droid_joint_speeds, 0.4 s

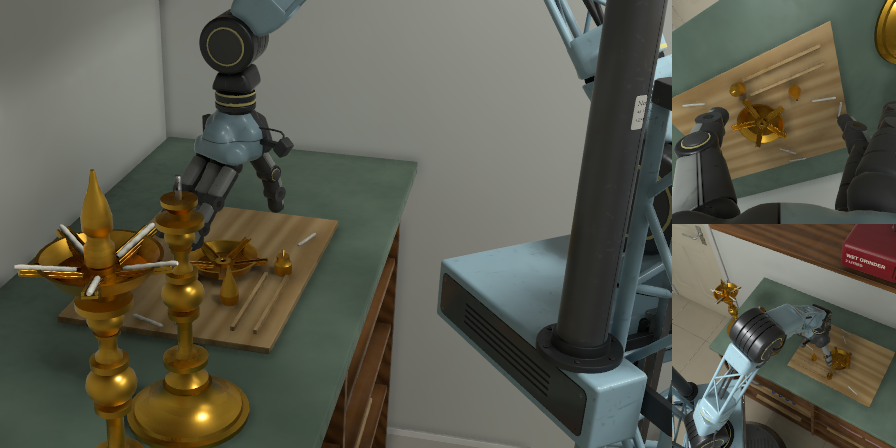R joints -19 30 23 111 -17 41 -64, 542 370 153, 0 0 -100, -45 89 0, 152, tips 0 -89 176, 30 124 157, 0 87 178, -30 124 157. Torso joints 546. Base. Camera -689 796 756, 81 -39 -43, -42 -91 3

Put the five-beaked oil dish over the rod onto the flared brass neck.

[-0.10, 0.27, -0.28, -0.33, 0.13, 0.02, 0.41, 0.00, 0.000, 0.000, 0.000, 0.000, 0.000, 0.000, 0.000, 0.000, 0.000, 0.000, 0.000, 0.000, -0.002, 0.000, 0.000, 0.000]
